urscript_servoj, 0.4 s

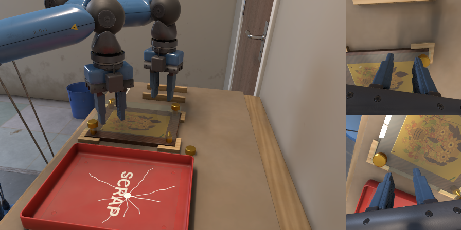R joints -22 4 100 0 -104 75, 431 -74 87, 0 0 -100, 80 60 0, 35. L joints -17 18 81 0 -99 -87, 529 79 87, 0 0 -100, 97 -24 0, 35. Torso joints 803. Base. Camera 622 -622 401, -8 88 -47, 99 11 5
servoj([-0.3818, 0.0679, 1.7523, 0.0025, -1.8202, 1.3148]) # right
rq_move(159) # right
servoj([-0.2965, 0.3212, 1.4158, -0.0017, -1.7335, -1.5123]) # left
rq_move(159) # left
set_torso([0.803])
set_base([0.000, 0.000, 0.0000])

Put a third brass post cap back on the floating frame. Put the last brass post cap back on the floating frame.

servoj([-0.3350, 0.1787, 1.6136, 0.0026, -1.7960, 0.4052]) # right
servoj([-0.2991, 0.2177, 1.5608, -0.0005, -1.7785, -0.7365]) # left
set_base([0.000, 0.000, 0.0002])
